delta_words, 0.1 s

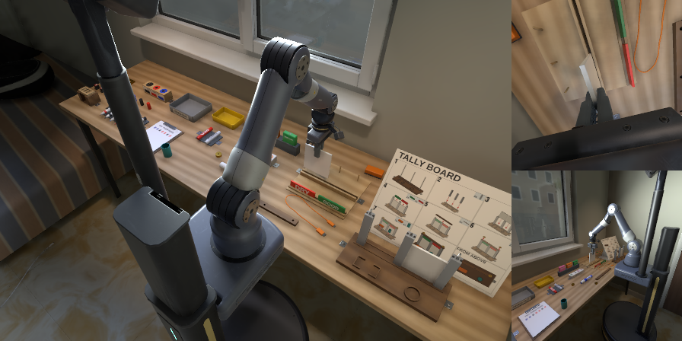R 200 860 942, 0 100 0, -62 0 -78, 5. Base. Camera 1792, -3 71 71, 100 4 0

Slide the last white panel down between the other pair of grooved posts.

R right 11 up 37 near 22 tipaway 0 close 5 B500500500
